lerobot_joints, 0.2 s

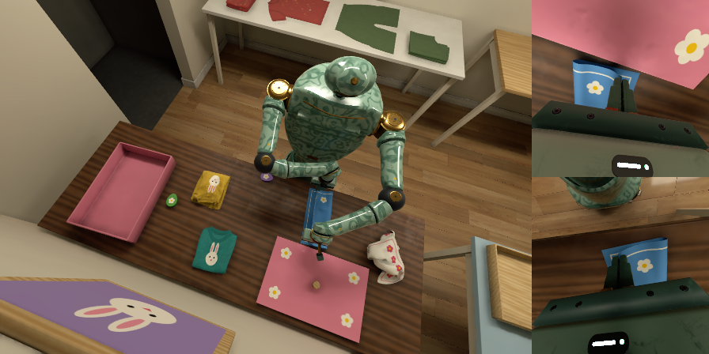R joints 83 -2 -100 107 105 -104 -42, 294 75 47, 0 0 -100, -10 99 0, 2. L joints 91 18 -100 70 114 -91 86, 566 103 47, -1 0 -100, 10 -100 0, 2. Torso joints 295. Base. Camera 821 -85 1124, -41 -10 -90, -32 95 5
{"right_j1.pos": 83.1, "right_j2.pos": -2.2, "right_j3.pos": -100.0, "right_j4.pos": 107.5, "right_j5.pos": 104.7, "right_j6.pos": -104.3, "right_j7.pos": -41.5, "right_grip.pos": 1, "left_j1.pos": 91.1, "left_j2.pos": 17.7, "left_j3.pos": -100.1, "left_j4.pos": 70.1, "left_j5.pos": 114.5, "left_j6.pos": -90.8, "left_j7.pos": 85.9, "left_grip.pos": 1, "t1.pos": 295.4, "forward.pos": 0.0, "left.pos": 0.0, "turn_left.pos": 0.0}

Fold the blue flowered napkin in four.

{"right_j1.pos": 81.8, "right_j2.pos": -1.5, "right_j3.pos": -100.9, "right_j4.pos": 107.5, "right_j5.pos": 102.8, "right_j6.pos": -103.7, "right_j7.pos": -42.1, "right_grip.pos": 0, "left_j1.pos": 90.0, "left_j2.pos": 16.8, "left_j3.pos": -100.1, "left_j4.pos": 68.8, "left_j5.pos": 113.3, "left_j6.pos": -89.9, "left_j7.pos": 85.4, "left_grip.pos": 0, "t1.pos": 295.4, "forward.pos": 0.0, "left.pos": 0.2, "turn_left.pos": 0.0}
